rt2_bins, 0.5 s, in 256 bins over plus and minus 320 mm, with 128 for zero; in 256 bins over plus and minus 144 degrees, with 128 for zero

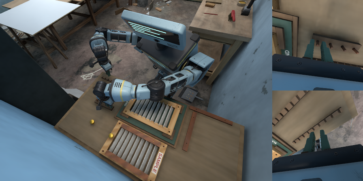R 475 -218 979, 0 0 -100, -5 -100 0, 16. L 617 -22 912, 0 1 -100, 35 -94 -1, 20. Base. Camera 698 423 1675, -33 -45 -83, -75 66 -6

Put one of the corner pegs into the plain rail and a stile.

0 128 128 128 128 128 128 218 128 128 128 128 128 128 255 128 128 128
